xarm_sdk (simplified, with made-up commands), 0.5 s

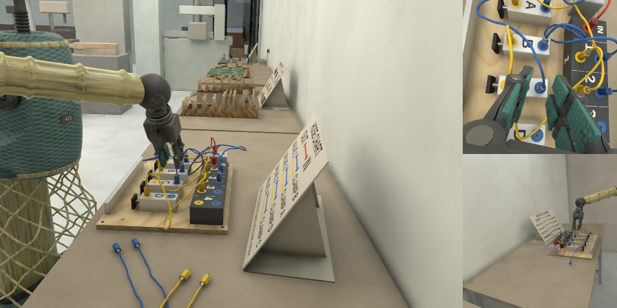R 692 -128 138, -7 47 -88, 99 14 0, 30. Base. Camera 1202 -1000 501, -33 88 -33, 93 36 3
arm.set_servo_cartesian([691.7, -128.1, 137.9, -179.9, -28.4, 98.3])
arm.set_gripper_position(228)
base.move(0.0, 0.0, 0.0)

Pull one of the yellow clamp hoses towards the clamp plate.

arm.set_servo_cartesian([595.0, -100.8, 174.2, -180.0, -19.5, 65.6])
base.move(0.1, 0.0, 0.1)
